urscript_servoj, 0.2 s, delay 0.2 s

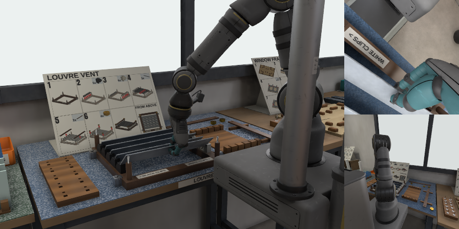R joints -33 8 17 132 -7 32 -118, 304 236 77, 70 2 -72, -71 16 -68, 0, tips 12 33 104, 20 42 106, 5 45 104. Torso joints 522. Base. Camera -467 687 421, 83 -49 -26, -51 -86 -1
servoj([-0.5843, 0.1338, 0.2951, 2.2984, -0.1241, 0.5508, -2.0573])
rq_move(255)
set_thumb([0.012, 0.033, 0.104])
set_index([0.020, 0.042, 0.106])
set_middle([0.005, 0.045, 0.104])
set_torso([0.522])
set_base([0.000, 0.000, 0.0000])

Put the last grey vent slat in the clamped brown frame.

servoj([-0.5867, 0.1407, 0.2833, 2.2961, -0.1480, 0.5528, -2.0169])
set_thumb([0.016, 0.047, 0.099])
set_index([0.019, 0.039, 0.103])
set_middle([0.004, 0.040, 0.102])
